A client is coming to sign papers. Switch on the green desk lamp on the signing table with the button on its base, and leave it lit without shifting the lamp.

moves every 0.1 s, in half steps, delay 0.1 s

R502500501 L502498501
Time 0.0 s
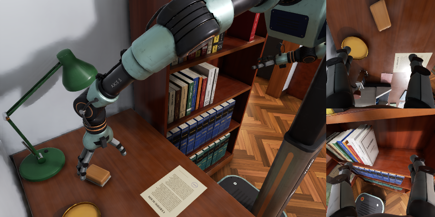C536 R632628531422545544554512583126t500425646i512574647m488574647e733557470 L454644367500600500578500562126t500575645i512426647m488426647e512531358

L491496507501496503500
L473494516500488506500
L456494522501480509500
L445496529500476511500
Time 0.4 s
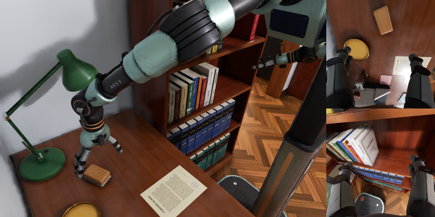C536 R632628531423545544554512583126t500425646i512574647m488574647e733557470 L449643370496600501572502569126t500575645i512426647m488426647e514538358

L440496536498474512500
L436496543495472513500
L437496545495470513500
L438494548494470511500
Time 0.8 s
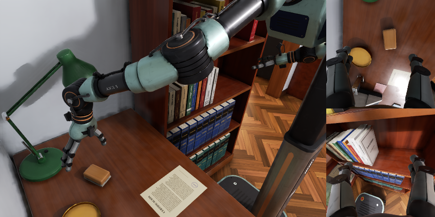C536 R632628531423545544554512583126t500425646i512574647m488574647e733557470 L435643379488599497556509582126t500575645i512426647m488426647e514553368

L439490550494470511500
L443486552491470512500
L451486546492474510500
L465486538493480508500
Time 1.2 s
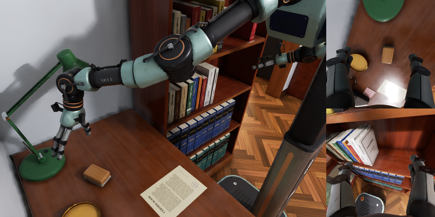C536 R631628531423545544554512583126t500425646i512574647m488574647e733557469 L422641390483598489536516592126t500575645i512426647m488426647e508560386

L477488528494486506500
L490492511497494503500
hold
R503498499
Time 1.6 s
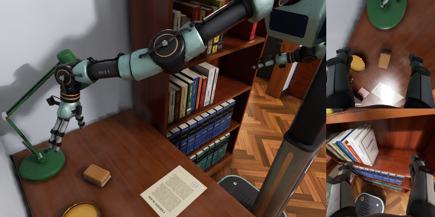C536 R631628531423545544554512583126t500425646i512574647m488574647e733557469 L419639393482597486529519594126t500575645i512426647m488426647e506560393

hold
hold
hold
L504494499
hold
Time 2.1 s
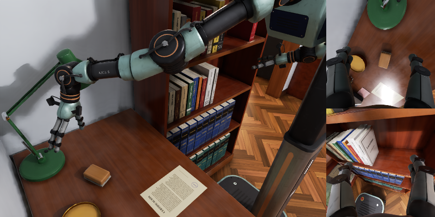C536 R631628531423545544554512583126t500425646i512574647m488574647e733557470 L419639393481597486530519594126t500575645i512426647m488426647e506560392

hold
hold
hold
hold
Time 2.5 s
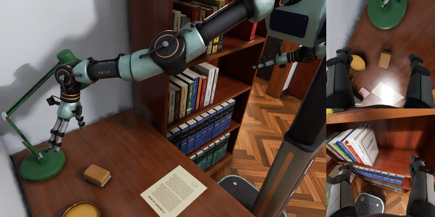C536 R631628531423545544554512583126t500425646i512574647m488574647e733557470 L419639393481597486529519594126t500575645i512426647m488426647e506560392

hold
R503504499
R503508499e500508500 L502496501e500506494
R502510501e501512503 Le502512488
R502512501e501514503 Le502512488
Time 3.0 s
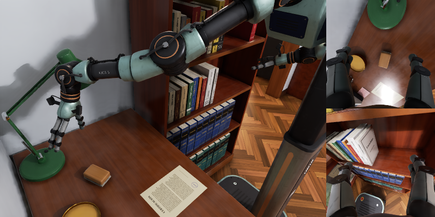C536 R631629531423545544554512583126t500425646i512574647m488574647e733559470 L419639393481597486529519594126t500575645i512426647m488426647e506561391

R503514499e500516500 Le502512488
R503518499e500518500 Le501514485
R502520501e500522500 L503496499e502516484
R502524501e500526500 Le502516484
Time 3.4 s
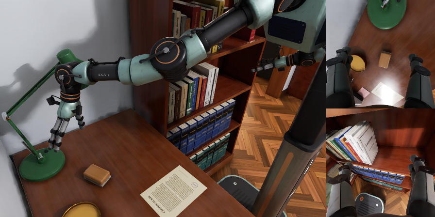C536 R632633531423545544554512583126t500425646i512574647m488574647e733563470 L419639393481597486529520594126t500575645i512426647m488426647e507564388

R502526501e500528500 Le500518483
R502530501e500530500 Le500520483
R503532499e500532500 L502496501e500520481
R503532499e500534500 Le498520482
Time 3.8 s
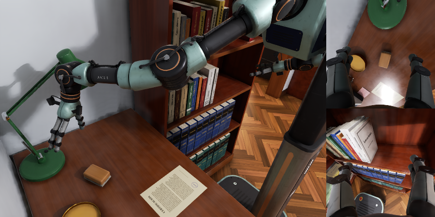C536 R632640531423545544554512583126t500425646i512574647m488574647e733570470 L419639393481597486530520594126t500575645i512426647m488426647e507568384

R502534501e500536500 Le498520482
R502538501e500540500 Le498520482
R502538501e500540500 Le498520482
R502540501e500540500 Le497520484
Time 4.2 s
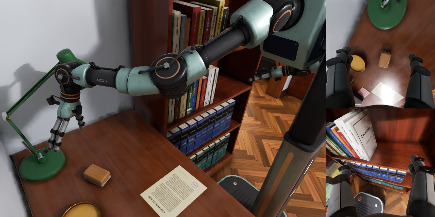C536 R632649531423545544554512583126t500425646i512574647m488574647e733578469 L419639393481597486529520594126t500575645i512426647m488426647e506573380

R503540499e499540497 Le497518486
R503544499e498542495 Le497518486
R502544501e497544497 Le497518486
R502544501e497544497 Le496518488
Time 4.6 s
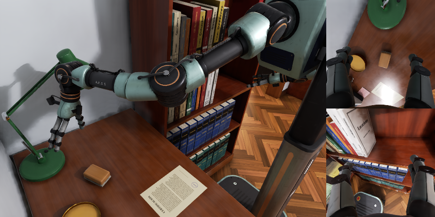C536 R632658531423545544554512583126t500425646i512574647m488574647e732588469 L419639393481597486529520594126t500575645i512426647m488426647e506577376

R502542501e499542497 Le496518488
R503542499e500540500 Le497518490
R503540499e500540500 Le497518490
R502538501e502538501 Le496518492
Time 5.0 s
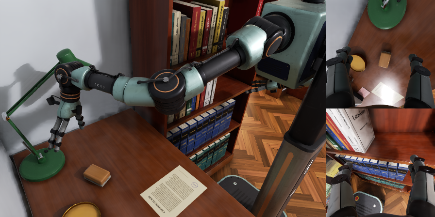C536 R632668531423545544554512583126t500425646i512574647m488574647e732597468 L419639393481597486529520594126t500575645i512426647m488426647e505581374

R502538501e501538503 Le496518492
R502538501e502538501 Le496520494
R503540499e502540501 Le496520494
R502540501e502542501 Le498522495
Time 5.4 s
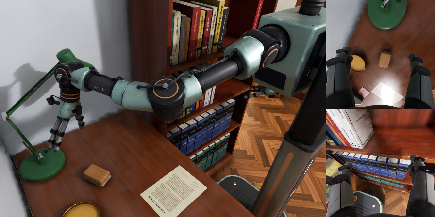C536 R632677531423545544554512583126t500425646i512574647m488574647e732606468 L419639393481597486530519594126t500575645i512426647m488426647e504585372

R502540501e500540500 Le497522497
R502542501e498540499 Le496524499
R502540501e500540500 Le496526499
R502536501e503538503 Le496528501
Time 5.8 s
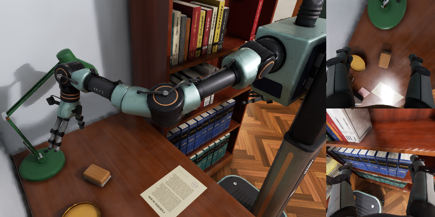C536 R632686531423545544554512583126t500425646i512574647m488574647e732615468 L419639393481597486529519594126t500575645i512426647m488426647e503590372

R503536499e505536504 Le497530501
R503534499e504534506 Le497532503
R502532501e506534506 Le496534505
R502528501e503532503 Le495532507
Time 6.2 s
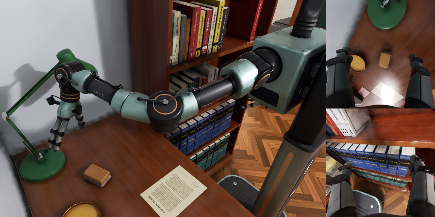C536 R632693531423545544554512583126t500425646i512574647m488574647e733623470 L419639393481597486530519594126t500575645i512426647m488426647e503597372

R500524500e500526500 Le495526507
R502524501e500524500 L502500501e495524507
R502522501e500524500 Le496522505
R502518501e500520500 Le498518506
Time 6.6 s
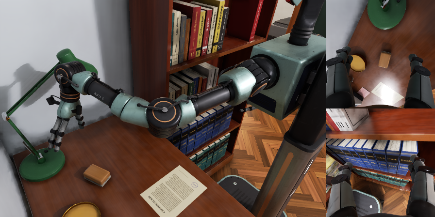C536 R632699531423545544554512583126t500425646i512574647m488574647e733628470 L419639393481597486530519594126t500575645i512426647m488426647e502602374

R502516501e500516500 Le498516506
R502512501e500514500
R502508501e500510500
R502506501e500506500 L503500499
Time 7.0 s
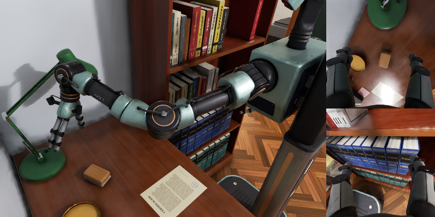C536 R631701531423545544554512583126t500425646i512574647m488574647e733631470 L419639393481597486529519594126t500575645i512426647m488426647e501605375

R503504499e500504500
hold
R502500501
hold
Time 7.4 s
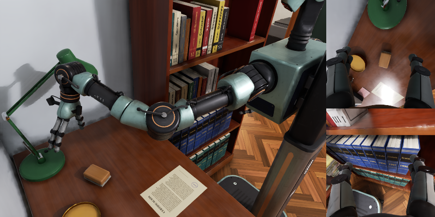C536 R632702531423545544554512583126t500425646i512574647m488574647e733632470 L419639393481597486530519594126t500575645i512426647m488426647e501606375

hold
hold
L488520498502496505500
L472546494505492510500
L461566486506486519500
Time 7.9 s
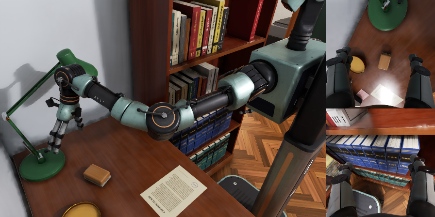C536 R632702531423545544554512583126t500425646i512574647m488574647e733632470 L416644392478597487526519595126t500575645i512426647m488426647e501607375

L452572480508482526500
L452562479506480530500
L456554482503480533500
L462544488503480533500
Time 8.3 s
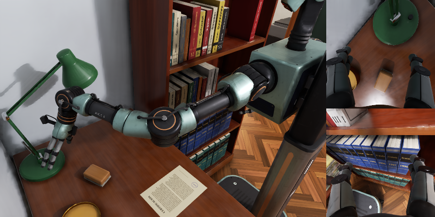C536 R631702531423545544554512583126t500425646i512574647m488574647e733632470 L405659388461591486508518598126t500575645i512426647m488426647e504610372

L468538499503482533500
L476532515502482535500
L483528528504484536500
L493524544504486531500
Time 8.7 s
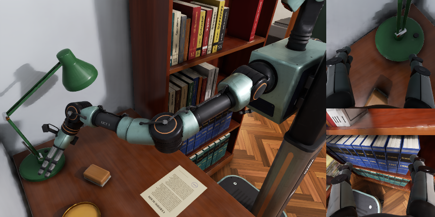C536 R632702531423545544554512583126t500425646i512574647m488574647e733632470 L399666391441579482490515598126t500575645i512426647m488426647e506614370

L500516553501486526500
L505506551501488520500
L507496541500490513500
L506494525499492508500
